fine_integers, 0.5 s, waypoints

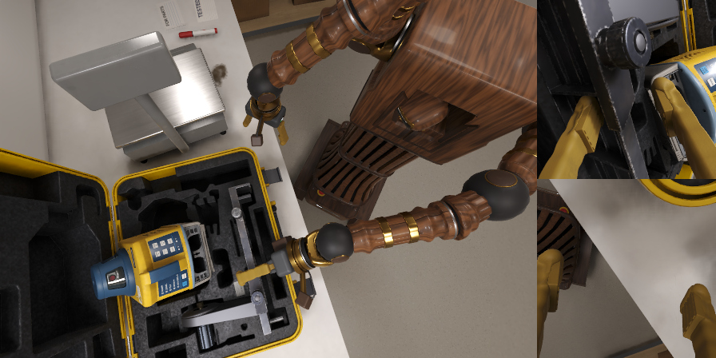R 338 -359 118, 0 0 -100, 0 -100 0, 100. L 676 -212 151, 65 -53 -54, 38 -39 84, 44. Camera 610 -215 760, -23 -11 -97, -47 88 2
33825,-35890,11809,-31372,-23,42,10000,67568,-21200,15102,20103,8768,5457,4415

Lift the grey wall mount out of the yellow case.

33814,-35916,11783,-31357,-23,25,10000,67546,-21274,15092,20077,8752,5480,0
